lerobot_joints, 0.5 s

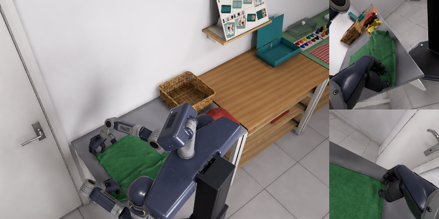R joints -11 58 -2 24 35 -60 -63, 655 10 834, 1 1 -100, 45 89 1, 22, tips 15 28 124, 21 65 125, 4 65 125, -12 66 121, -28 68 109. L joints 15 13 -6 93 41 -113 -94, 376 152 835, 0 -2 -100, 15 99 -2, 22, tips 15 -28 124, 21 -66 125, 4 -65 126, -12 -66 122, -28 -68 109. Torso joints 618. Base. Camera -355 614 2389, 43 -53 -73, -78 -63 0
{"right_j1.pos": -11.0, "right_j2.pos": 58.3, "right_j3.pos": -2.2, "right_j4.pos": 23.5, "right_j5.pos": 35.2, "right_j6.pos": -60.4, "right_j7.pos": -62.7, "right_grip.pos": 23, "right_thumb_x.pos": 15.0, "right_thumb_y.pos": 28.2, "right_thumb_z.pos": 124.0, "right_index_x.pos": 20.7, "right_index_y.pos": 64.9, "right_index_z.pos": 125.1, "right_middle_x.pos": 3.8, "right_middle_y.pos": 64.9, "right_middle_z.pos": 125.0, "right_ring_x.pos": -12.3, "right_ring_y.pos": 66.0, "right_ring_z.pos": 121.5, "right_little_x.pos": -27.9, "right_little_y.pos": 68.4, "right_little_z.pos": 109.2, "left_j1.pos": 14.9, "left_j2.pos": 12.8, "left_j3.pos": -6.2, "left_j4.pos": 92.9, "left_j5.pos": 41.2, "left_j6.pos": -112.7, "left_j7.pos": -93.6, "left_grip.pos": 23, "left_thumb_x.pos": 15.0, "left_thumb_y.pos": -28.4, "left_thumb_z.pos": 124.5, "left_index_x.pos": 20.9, "left_index_y.pos": -65.6, "left_index_z.pos": 125.0, "left_middle_x.pos": 3.8, "left_middle_y.pos": -65.2, "left_middle_z.pos": 125.6, "left_ring_x.pos": -12.5, "left_ring_y.pos": -66.2, "left_ring_z.pos": 121.9, "left_little_x.pos": -27.8, "left_little_y.pos": -67.7, "left_little_z.pos": 109.4, "t1.pos": 618.1, "forward.pos": 0.0, "left.pos": 0.0, "turn_left.pos": 0.0}

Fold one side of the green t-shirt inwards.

{"right_j1.pos": -11.1, "right_j2.pos": 57.0, "right_j3.pos": -1.2, "right_j4.pos": 22.4, "right_j5.pos": 36.2, "right_j6.pos": -57.5, "right_j7.pos": -63.8, "right_grip.pos": 22, "right_thumb_x.pos": 15.1, "right_thumb_y.pos": 27.9, "right_thumb_z.pos": 124.1, "right_index_x.pos": 20.7, "right_index_y.pos": 65.1, "right_index_z.pos": 125.1, "right_middle_x.pos": 3.8, "right_middle_y.pos": 65.2, "right_middle_z.pos": 125.1, "right_ring_x.pos": -12.4, "right_ring_y.pos": 65.8, "right_ring_z.pos": 121.5, "right_little_x.pos": -27.9, "right_little_y.pos": 68.3, "right_little_z.pos": 109.1, "left_j1.pos": 15.3, "left_j2.pos": 12.1, "left_j3.pos": -6.0, "left_j4.pos": 90.1, "left_j5.pos": 41.0, "left_j6.pos": -110.3, "left_j7.pos": -96.4, "left_grip.pos": 22, "left_thumb_x.pos": 15.1, "left_thumb_y.pos": -28.4, "left_thumb_z.pos": 124.5, "left_index_x.pos": 20.6, "left_index_y.pos": -65.3, "left_index_z.pos": 125.7, "left_middle_x.pos": 3.8, "left_middle_y.pos": -64.8, "left_middle_z.pos": 125.1, "left_ring_x.pos": -12.5, "left_ring_y.pos": -66.2, "left_ring_z.pos": 121.9, "left_little_x.pos": -27.7, "left_little_y.pos": -67.6, "left_little_z.pos": 109.4, "t1.pos": 618.2, "forward.pos": 0.0, "left.pos": 0.0, "turn_left.pos": 0.0}
